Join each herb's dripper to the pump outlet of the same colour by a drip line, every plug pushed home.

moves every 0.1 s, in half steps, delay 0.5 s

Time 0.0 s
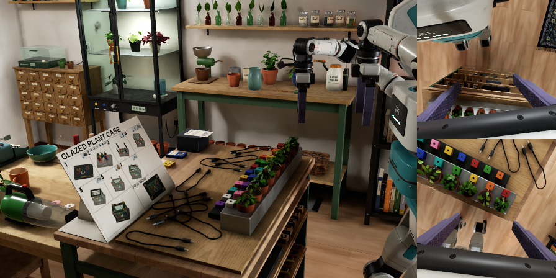C519 R590620654500600500516500599128e646564704 L622599577500600500484500401128e636545504

hold
R500494500 L500494500
R500480500e500482500 L500480500e500482500
R500464500e500464500 L500464500e500464500
R500456500e500456500 L500456500e500456500
R500456500e500458500 L500456500e500458500
R500460500e500460500 L500460500e500460500
R500474500e499466502 L500474500e498466499
L500490500
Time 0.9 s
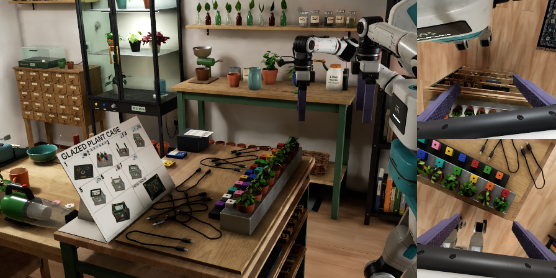C519 R590615654500600500516500599128e646560703 L622594577500600500484500401128e636541505

R500500500
hold
hold
hold
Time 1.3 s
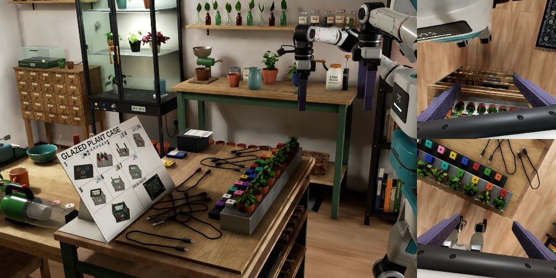C519 R590607654500600500516500599128e646552704 L622586577500600500484500401128e636533505

B500500501
B500500506
B500500514
B500500523
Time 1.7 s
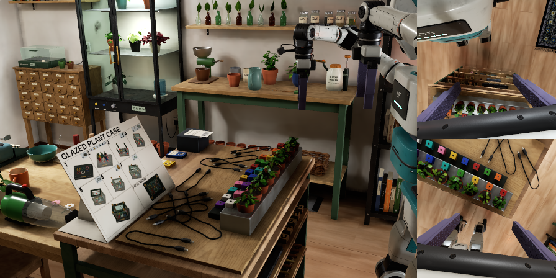C519 R590607654500600500516500599128e646551704 L622586577500600500484500401128e636532504

R499500497 B500500532
B500500540
L501500498 B500500548
B500500555
B500500561
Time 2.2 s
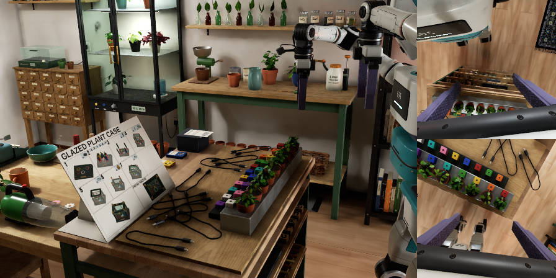C519 R589607651500600500513500599128e641551701 L623586575500600500487500401128e640532502

R499500497 B500500566
B500500570
B500500574
B500500577
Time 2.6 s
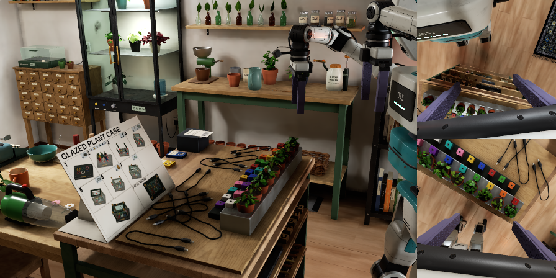C519 R582607636500600500500500600128e626551692 L626586565500600500500500400128e654532495

B500500579
B500500580
B500500579
B500500578
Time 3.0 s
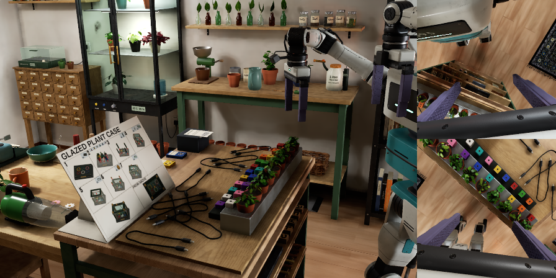C519 R576607611500600500479500598128e607551674 L634586551500600500521500402128e677532488

B500500576
B500500572
B500500568
L500500500 B500500563
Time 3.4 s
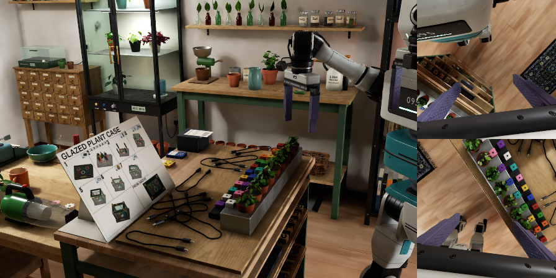C519 R576607581500600500456500590128e590551650 L647586537500600500544500410128e704532486

B500500557
B500500550
R499500502 B500500543
B500500535
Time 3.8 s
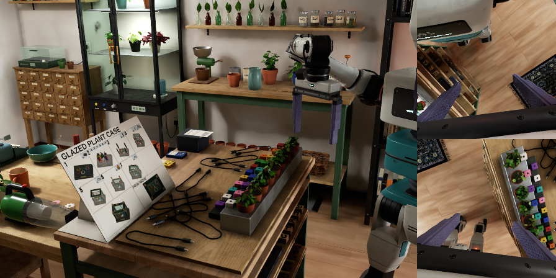C519 R583607553500600500436500577128e581551625 L662586527500600500564500423128e729532491

B500500527
B500500519
R499500502 L497500501 B500500510
B504500502
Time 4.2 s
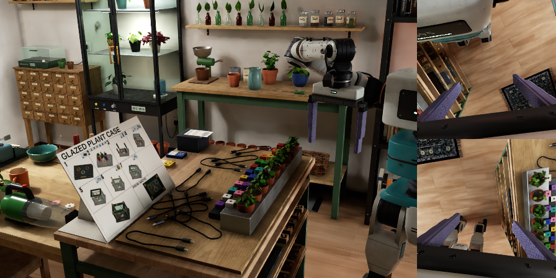C519 R592607535500600500424500565128e578551606 L674586523500600500576500435128e745532497

B517500499
B533500499
R495504493 B543500500
B542500500
